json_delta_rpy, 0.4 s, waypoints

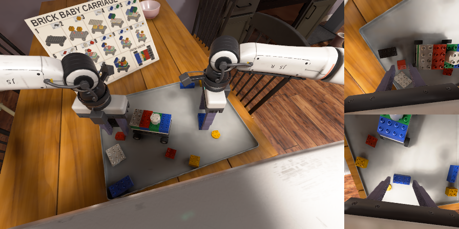R 405 -203 810, 0 0 -100, 97 -25 0, 76. L 421 102 810, 0 0 -100, -27 -96 0, 44. Base. Head -14 57. Camera 138 -17 1290, 53 -13 -84, -24 -97 0

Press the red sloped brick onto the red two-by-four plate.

{"right": {"position": {"x": -0.1, "y": -0.2, "z": 0.0}, "rotation": {"roll": -0.1, "pitch": 0.0, "yaw": -0.1}}, "left": {"position": {"x": 0.2, "y": 0.4, "z": -28.0}, "rotation": {"roll": 0.0, "pitch": 0.0, "yaw": -0.5}}, "base": {"forward": -0.1, "left": 0.0, "turn_left": 0.0}}
